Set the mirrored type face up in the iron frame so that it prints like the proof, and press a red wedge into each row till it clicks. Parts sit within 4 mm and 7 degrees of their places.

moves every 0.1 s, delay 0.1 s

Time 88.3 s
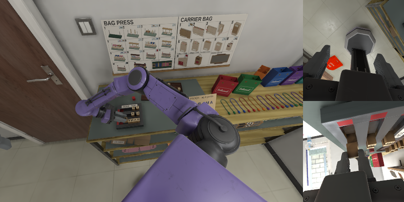C551 R460653339576564509488500599021e490574333 L400573265500600500569500572094e400524181 E454551

R500514500
R501512499
R501510500
R502508500
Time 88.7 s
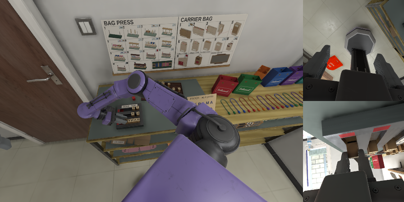C551 R460657339576564509488500599021e489577332 L400573265500600500569500572094e400524181 E454551

R503506500
R504505500
hold
hold
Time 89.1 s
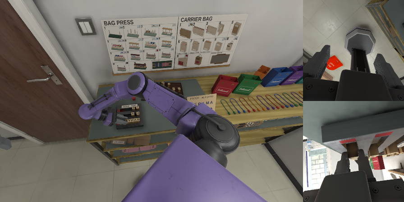C551 R461659339576564510488500599021e489578333 L400573265500600500569500572094e400524181 E454551

hold
hold
R500500500
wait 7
R500500500500500500510
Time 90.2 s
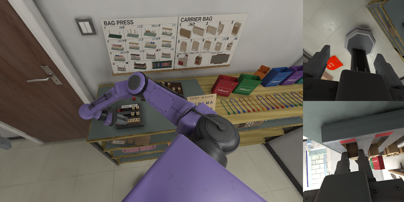C551 R461659339576564509488500599021e489578332 L400573265500600500569500572094e400524181 E454551

R500500500500500500506
hold
hold
R501498500
R501491500
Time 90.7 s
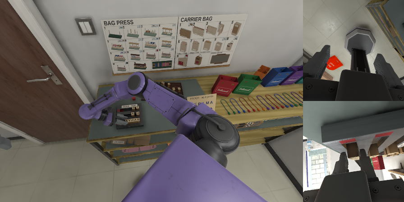C551 R460659339576564509488500599027e489578332 L400573265500600500569500572094e400524181 E454551

R504482503499499501500
R510475512496494504500
R519473523492488507500e540477530
R530478537487481511500
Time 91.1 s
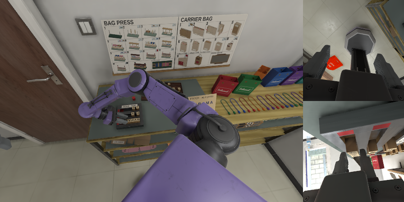C551 R462654340575566510485501599027e494572337 L400573265500600500569500572094e400524181 E454551

R539485547485475513500
R546492554484471514500e591502540
R549497557486468514500
R550501558487467514500
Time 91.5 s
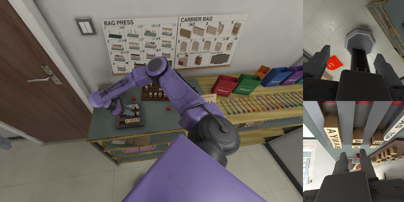C551 R473650353562577516460512591027e518571349 L400573265500600500569500572094e400524181 E454551

R550503558489466513500
R550503558491465512500e595515501 Le501500500
R551503558493464511500e591513492
R551502558495463511500e588510484
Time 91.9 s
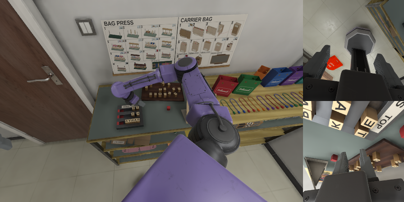C551 R488651371543587525430515570027e547576351 L400573265500600500569500572094e400524181 E454551

R551502559497463510500
R550503558499462509500
R549504557501462508500
R544508554503464507500
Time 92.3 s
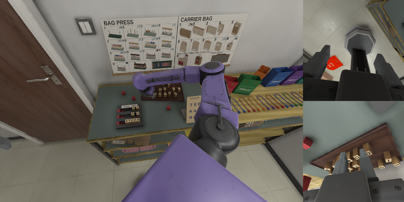C551 R503652388522592533408508538027e570576344 L400573265500600500569500572094e400524181 E454551

R539511548504468506500
R531513540504474504500
R523513531504480503500
R514509520
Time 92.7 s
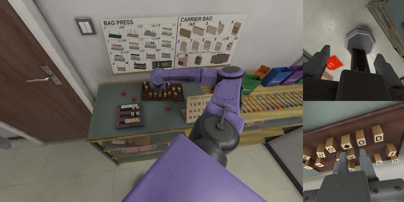C551 R514654402504591540400501507027e580576338 L400572265500600500569500572094e400524181 E454551

hold
R503502504
hold
hold
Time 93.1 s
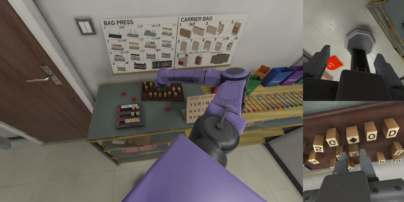C551 R517656406500591542400500499027e581576337 L400573265500600500569500572094e400524181 E454551

R500500500
R500501501
R500504502
R499508504500499500500
R499512505
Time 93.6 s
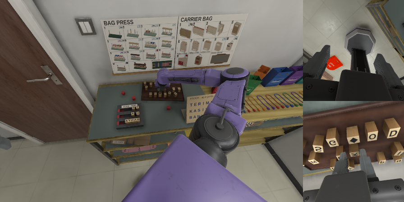C551 R517657406500591542400500499027e581576338 L400573265500600500569500572094e400523181 E454551

R500514507
R500513506
R500511505
R500507503
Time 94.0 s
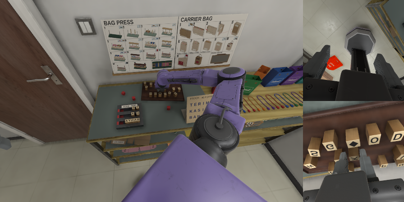C551 R517661408500591542400500499027e579577339 L400573265500600500569500572094e400523181 E454551

hold
hold
hold
R500500500500500500473
hold
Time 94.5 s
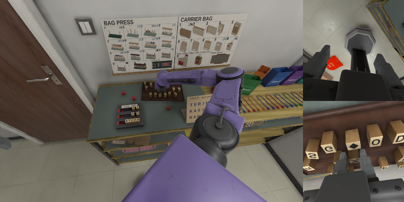C551 R517662409500591542400500499027e578577339 L400573265500600500569500572094e400524181 E454551

hold
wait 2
R500495496
R501488491
R501479483500501500500
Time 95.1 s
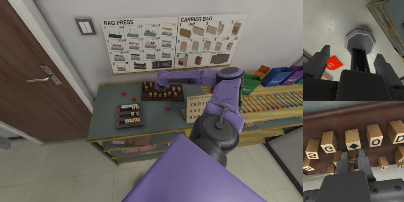C551 R517662408500591542400500499021e579577339 L400573265500600500569500572094e400523181 E454551

R501470475499502500500
R492467466498507501500
R479470458496515502500
R465477452495524502500
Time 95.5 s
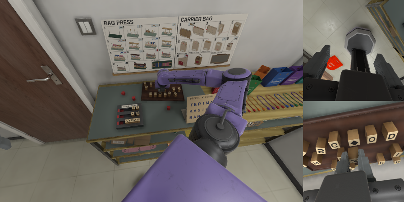C551 R516654401500591542400500502021e583576336 L400572265500600500569500572094e400523181 E454551

R454484449494530502500
R449489448494533502500
R446493448494534501500e450502527
R446495448495535501500
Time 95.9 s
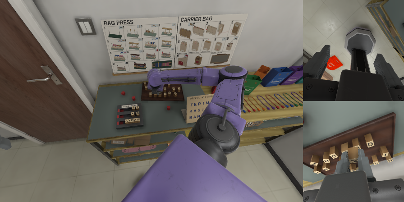C551 R504649386509593535405498531021e574575342 L400573265500600500569500572094e400523181 E454551

R446496448496535500500
R445497447497536499500
R445497447498536498500
R445496448499536497500e427493514
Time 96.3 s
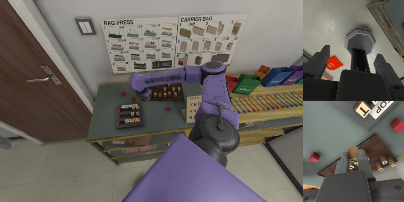C551 R487648371520595525422500563021e555575350 L400573265500600500569500572094e400523181 E454551

R446497448500535497500e425493508
R446497448501535496500e425492501 Le500499501
R447499447502535496500e423490495
R451503450503533495500e427492490
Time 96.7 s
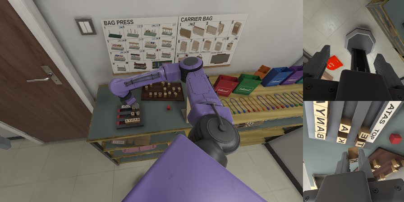C551 R471647356531594516450502586021e532573351 L400573265500600500569500572094e400523181 E454551

R455507454503530495500e433496486
R463511461503525496500e444502485
R470513469503520497500
R480512478502514498500
